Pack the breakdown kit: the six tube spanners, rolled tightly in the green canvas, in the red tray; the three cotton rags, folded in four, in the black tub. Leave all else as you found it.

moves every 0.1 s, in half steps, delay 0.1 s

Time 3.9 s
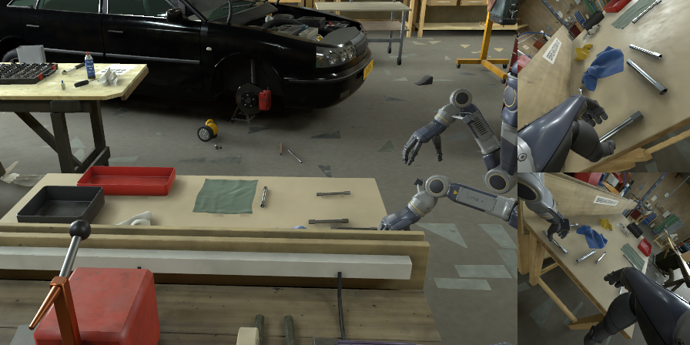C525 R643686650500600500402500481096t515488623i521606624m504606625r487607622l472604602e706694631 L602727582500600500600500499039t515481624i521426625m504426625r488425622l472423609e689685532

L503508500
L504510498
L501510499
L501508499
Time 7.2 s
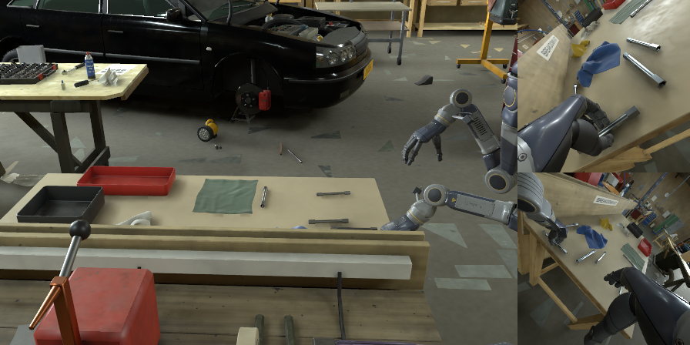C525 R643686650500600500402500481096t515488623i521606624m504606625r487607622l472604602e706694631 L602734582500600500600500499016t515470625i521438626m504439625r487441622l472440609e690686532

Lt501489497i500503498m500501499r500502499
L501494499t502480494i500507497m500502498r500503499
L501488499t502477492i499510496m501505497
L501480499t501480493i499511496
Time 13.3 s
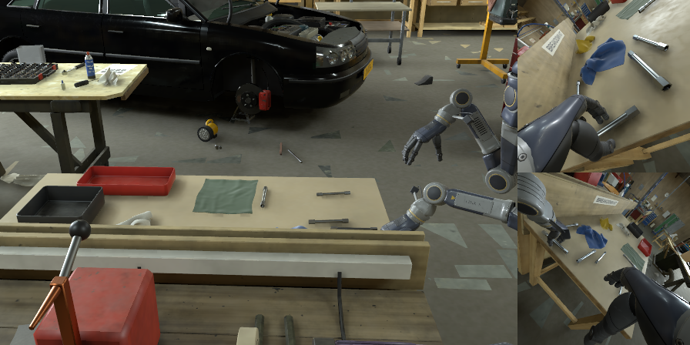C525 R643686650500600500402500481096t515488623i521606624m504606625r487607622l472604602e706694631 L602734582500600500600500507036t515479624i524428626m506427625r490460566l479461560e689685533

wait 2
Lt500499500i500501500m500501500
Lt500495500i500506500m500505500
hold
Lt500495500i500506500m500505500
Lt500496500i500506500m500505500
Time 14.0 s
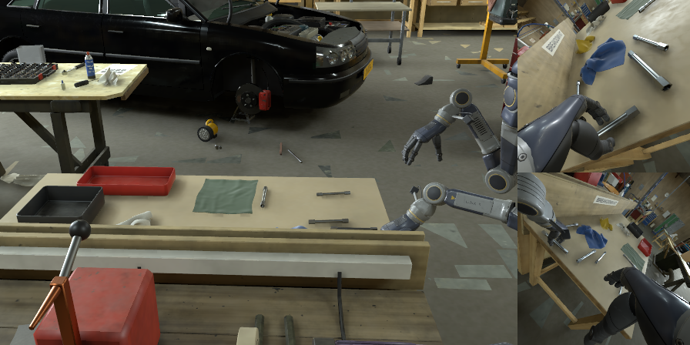C525 R643686650500600500402500481096t515488623i521606624m504606625r487607622l472604602e706694631 L602734582500600500600500507027t515475624i524433626m506432625r490460566l479461560e690685533

Lt500496500i500506500m500505500
Lt500496500i500506500m500505500
Lt500496500i500506500m500505500
Lt500501500i500501499m500505500
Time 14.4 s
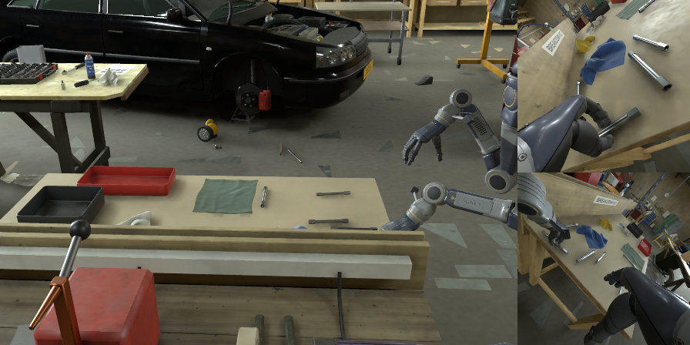C525 R643686650500600500402500481096t515488623i521606624m504606625r487607622l472604602e706694631 L602734582500600500600500507017t515471624i524439626m506438625r490460566l479461560e689685533

L504500498t500499500i499503499m500501500
Lt501481494i498510496m500507496r500500498l500499499
Lt504466486i497517494m499513493r500500497l501500497
Lt505459479i496521491m499518490r500500497l501499497
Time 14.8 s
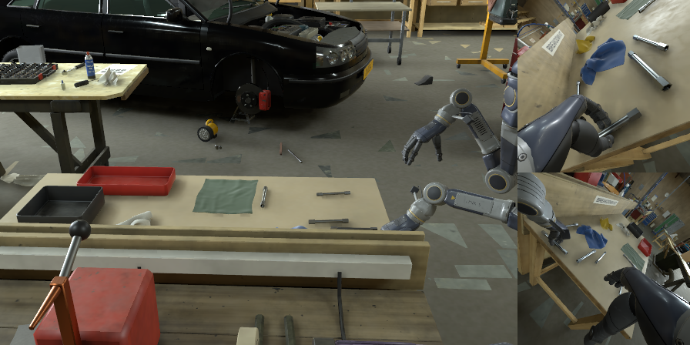C525 R643686650500600500402500481096t515488623i521606624m504606625r487607622l472604602e706694631 L602734582500600500600500507014t515470624i524441625m506440625r490460565l478461559e690685533

Lt505460480r500500497
Li497522490r500500497l501500497
Lr500500497l500500498
Li498521491m498516492r500500497l500500498
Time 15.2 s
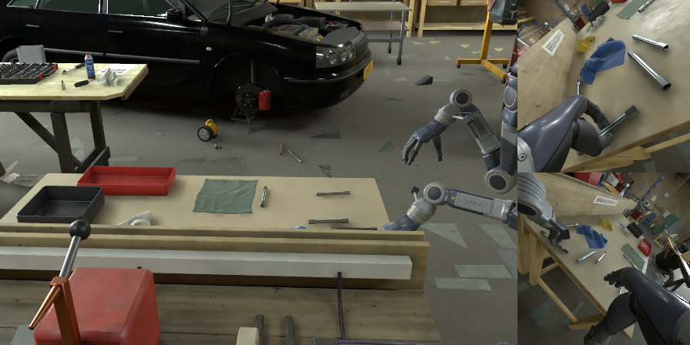C525 R643686650500600500402500481096t515488623i521606624m504606625r487607622l472604602e706694631 L602734582500600500600500507011t516468624i525443625m507442624r490460561l479461555e690685533

Li493517493r500499497l500500498
Lt506459479i492514494l500499498
Lt508460479i493515493r500499498l500499498
L501490499i496518492r500499498
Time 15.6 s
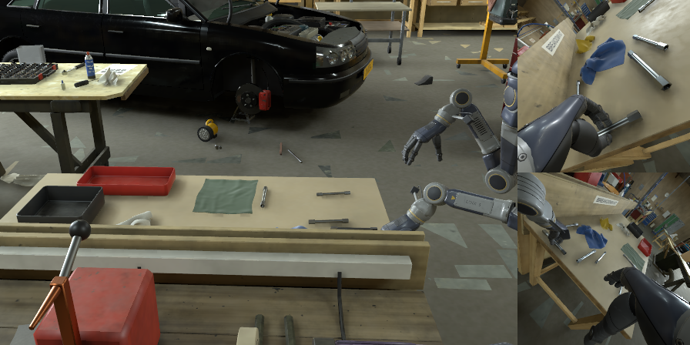C525 R643686650500600500402500481096t515488623i521606624m504606625r487607622l472604602e706694631 L602734582500600500600500507010t513468624i524443625m504442624r490459558l479460553e690685533

L501478499
L501462499t508461480i497520491r499499499l500499499
L501450499i500522489r499499499
L506446497
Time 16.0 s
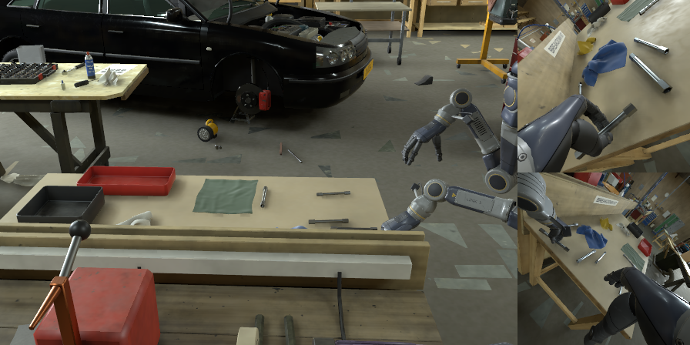C525 R643686650500600500402500481096t515488623i521606624m504606625r487607622l472604602e706694631 L602729582500600500600500507009t517467624i518441626m504444623r490458557l478459551e689685533

L508446494t501462480i499523489m501513493r500499499
L518450489i494520491
L526456483500502500500
L536468479
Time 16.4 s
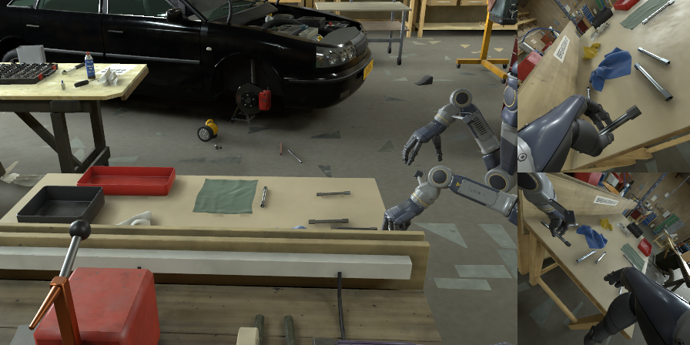C525 R643686650500600500402500481096t515488623i521606624m504606625r487607622l472604602e706694631 L604718580500600500600500507010t516467624i521442625m505442624r490457556l478459551e690686532

L541476476500504500500i500522490
L544482476
L546484474501504499500
L546486471i492517492m500517491
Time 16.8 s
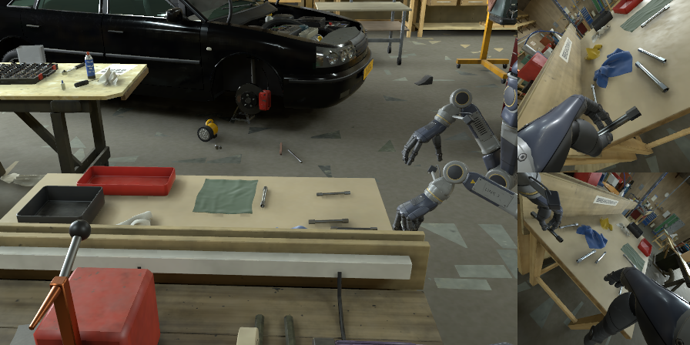C525 R643686650500600500402500481096t515488623i521606624m504606625r487607622l472604602e706694631 L613713575499600500600501504009t512467623i529445624m505440625r490457556l478459551e697690528

L546488471500502500500i491514494m500519491
L544488473500504500500
L546486474500504500500t510462481i492516492m498519490
L547486473
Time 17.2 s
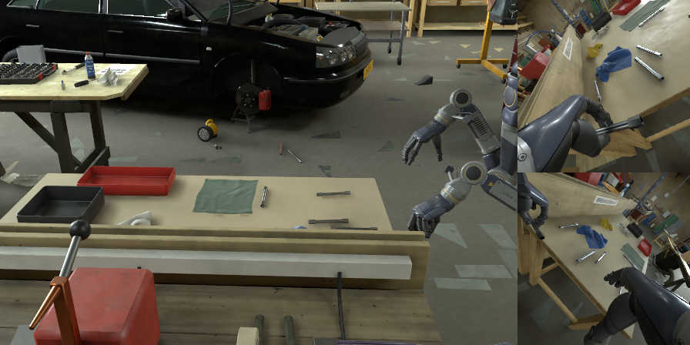C525 R643686650500600500402500481096t515488623i521606624m504606625r487607622l472604602e706694631 L623710570499600501600501501008t509466623i526445625m511440625r490457556l478459551e706693523

L546486471500504500500t514464481i496518491m495520489
L544488473
L544488473499504499500
L546486474t511463481i499522490m502516491
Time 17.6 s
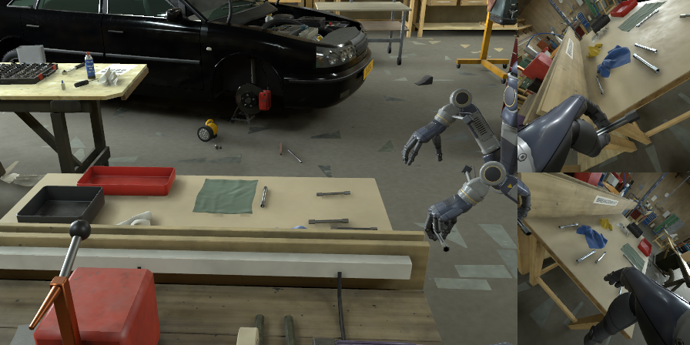C525 R643686650500600500402500481096t515488623i521606624m504606625r487607622l472604602e706694631 L632708564499600501600501499010t514467623i521441626m503442624r490457556l478459551e714695520

L547486473500502500500
L546486471500504500500t506462480m502513493
L546488471t502462480i502524489
L543488474501502499500
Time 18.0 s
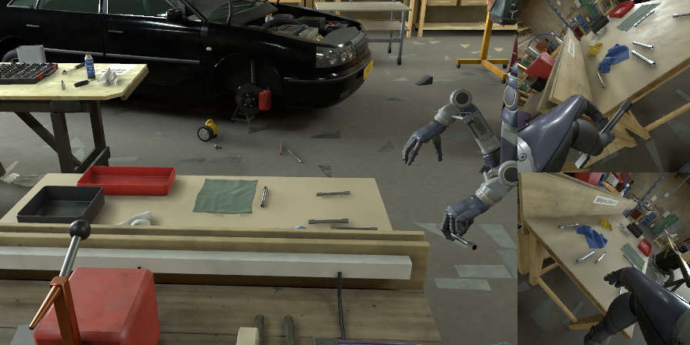C525 R643686650500600500402500481096t515488623i521606624m504606625r487607622l472604602e706694632 L642705558499600500600501496008t520467624i517441625m506445623r490457556l478459551e723695516

L541488476501504499500t500463480m499511494
L535490480
L524494486t500463480i499523489m499513493
L512496492
